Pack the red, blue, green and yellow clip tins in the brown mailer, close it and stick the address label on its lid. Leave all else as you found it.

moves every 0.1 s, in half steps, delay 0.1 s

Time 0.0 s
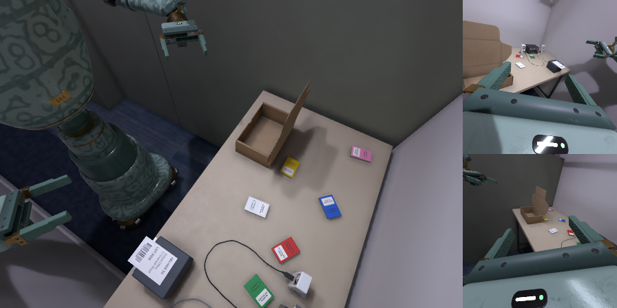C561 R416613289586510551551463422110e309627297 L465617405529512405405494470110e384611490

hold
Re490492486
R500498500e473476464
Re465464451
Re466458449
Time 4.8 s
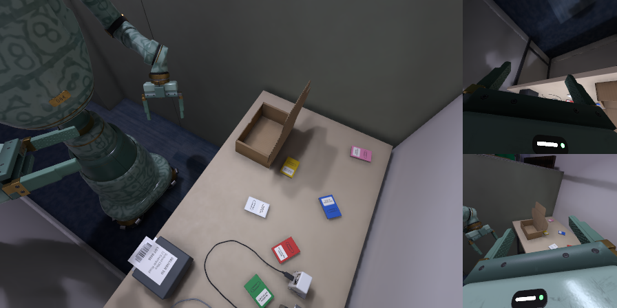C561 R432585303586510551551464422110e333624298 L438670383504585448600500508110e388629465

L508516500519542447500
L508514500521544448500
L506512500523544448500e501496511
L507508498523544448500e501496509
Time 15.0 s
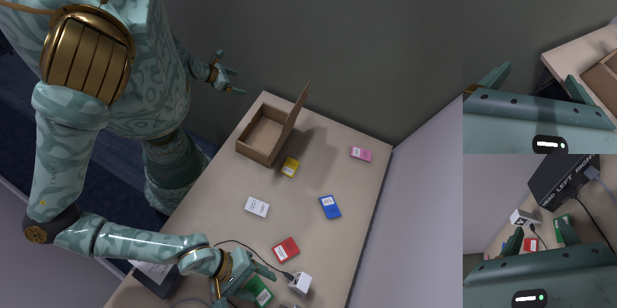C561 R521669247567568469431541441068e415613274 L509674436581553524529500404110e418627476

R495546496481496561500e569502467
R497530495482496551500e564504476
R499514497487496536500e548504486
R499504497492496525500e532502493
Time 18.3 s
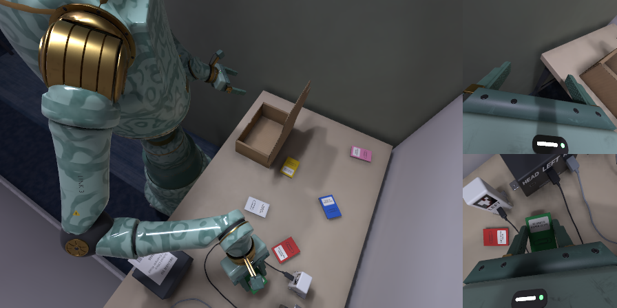C561 R516672253527586458421495439049e429616271 L509674436581553524529500404110e418627476

R476466602500502508500e502544561
R483476606498498506500
R489480610499496504500
R494484611499494502500
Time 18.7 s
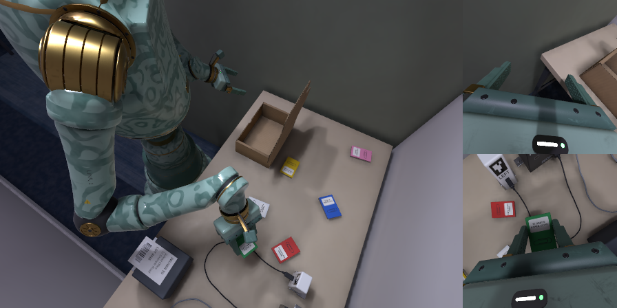C561 R510664274522587457421490440049e428624283 L509674436581553524529500404110e418627476

R498488613497492501500
R504490613498490499500
R509492612498488499500
R511496612499486497500
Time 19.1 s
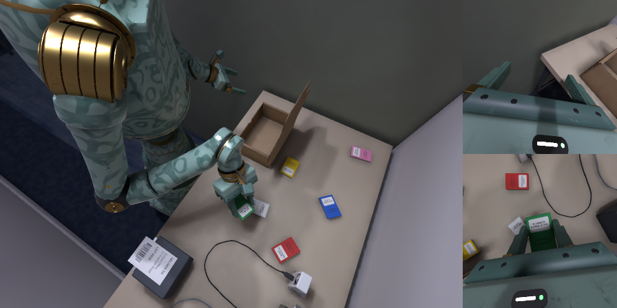C561 R509661299524587457424489436049e430632298 L509674436581553524529500404110e418627476

R515498614499484497500
R520500611499482496500
R524502610501482496500
R526504609502480494500
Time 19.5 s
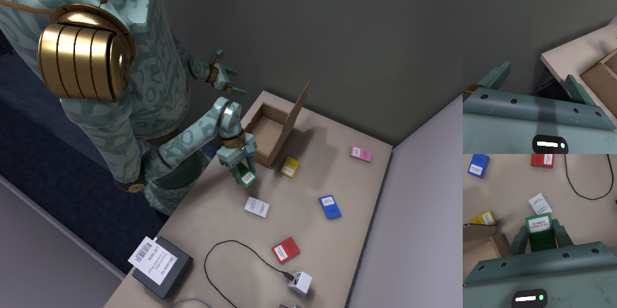C561 R513660326532585459433490426049e438636315 L509674436581553524529500404110e418627476

R533504609502476494500
R537506608504474495500
R542510607506474495500
R547512605506470494500
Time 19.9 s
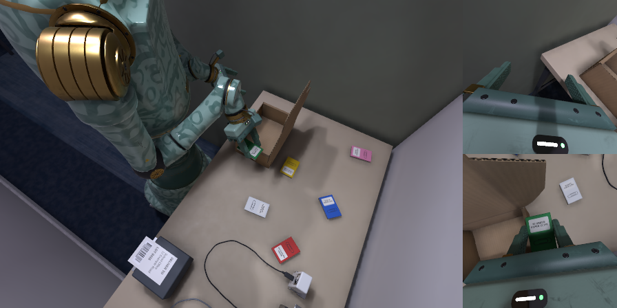C561 R519661347540584465445492417049e445636321 L509674436581553524529500404110e418627476

R550512602508468494500
R550512589508472496500
R544510575507476498500
R531508554507480498500
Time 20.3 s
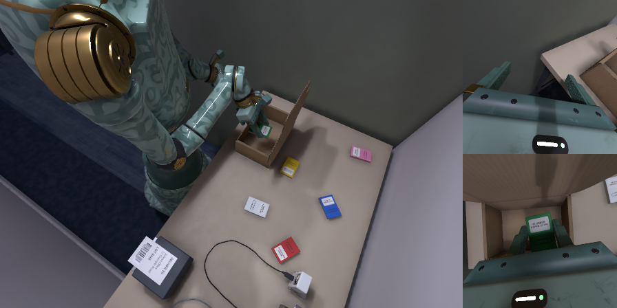C561 R531664371550584478465497406049e462634327 L509674436581553524529500404110e418627476

R521504534505486497500
R510502514
R501502503502498501500
hold
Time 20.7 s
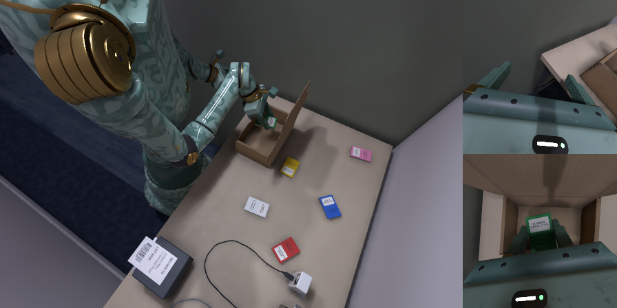C561 R535665377553583485473500404049e465633327 L509674436581553524529500404110e418627476

hold
R503506499
R508516496
R514530494
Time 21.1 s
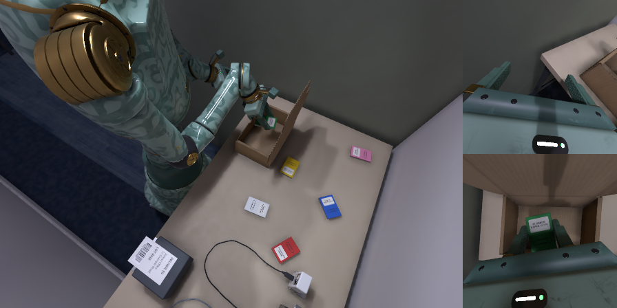C561 R535666377553584485473500404049e466633327 L509674436581553524529500404110e418627476

R519540493
R521550492
R522556490
R521552492
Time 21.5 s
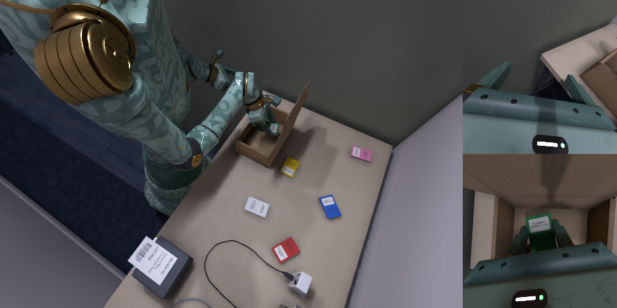C561 R539675376553584485473500404049e469632324 L509674436581553524529500404110e418627476

R519544493
R514532494502500501500
R509522497
R505512497
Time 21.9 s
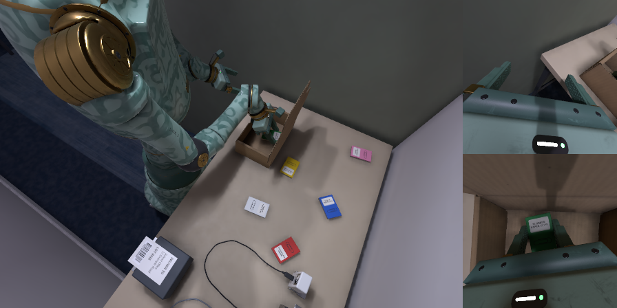C561 R543685374553584485473500404049e473631323 L509674436581553524529500404110e418627476

R503508499
R500504500
hold
hold
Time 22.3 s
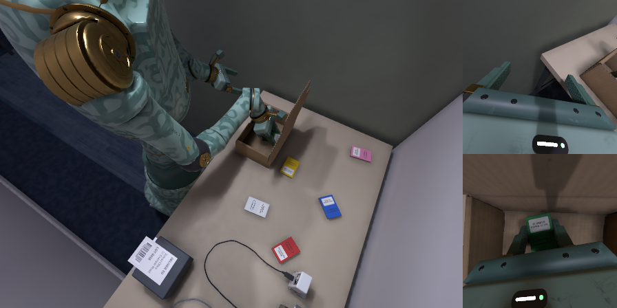C561 R544687374552584485473500404049e474631323 L509674436581553524529500404110e418627476

hold
R500500500500500500540
R500500500500500500540
R500498500500500500540
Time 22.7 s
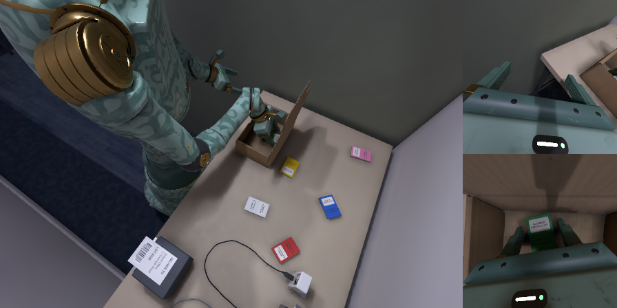C561 R544687374552584485473500404089e474631323 L509674436581553524529500404110e418627476

R500498500500500500521
hold
hold
R498498499
hold
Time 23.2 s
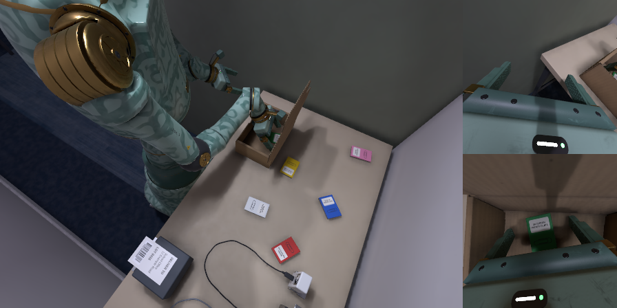C561 R544687374552584485473500404110e474631323 L509674436581553524529500404110e418627476

R496490501
R491478503
R483462501
R475444499
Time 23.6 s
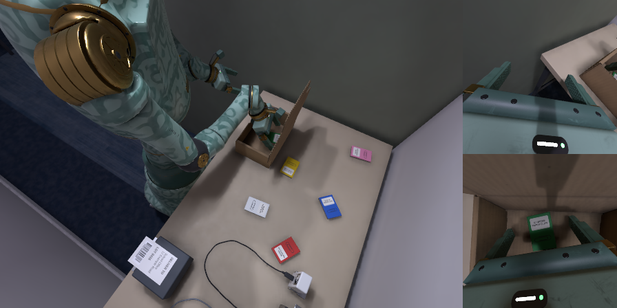C561 R542683374552584486473500404110e473631323 L509674436581553524529500404110e418627476

R466432487496502499500
R460428475e464512489
R454430458495506496500e455512482
R448440440493510496500
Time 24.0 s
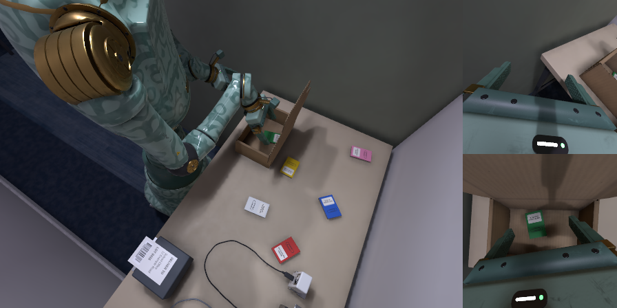C561 R535668371553583484472500404110e466633321 L509674436581553524529500404110e418627476

R444452426493514496500
R442464419494516494500
R442476412494520494500
R443488407494524494500
